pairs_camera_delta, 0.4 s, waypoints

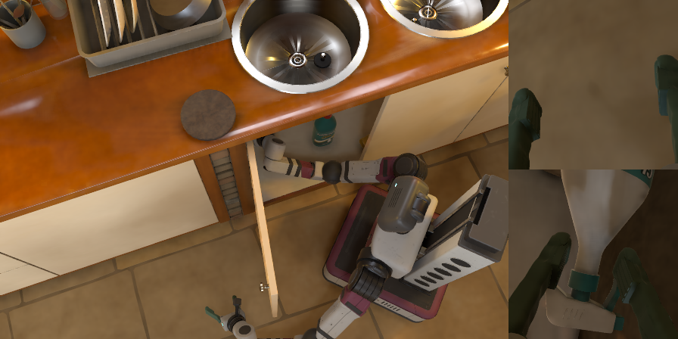R -13 -178 2074, -43 -48 76, -84 52 -15, 40. L -125 520 2016, -47 -30 83, 88 -27 40, 100. Camera 2185, -4 -34 -94

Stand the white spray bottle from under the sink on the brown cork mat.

R: position x=-18 y=-25 z=+9 rotation rx=-0.8 ry=+0.3 rz=+0.6 | L: position x=+0 y=+0 z=+0
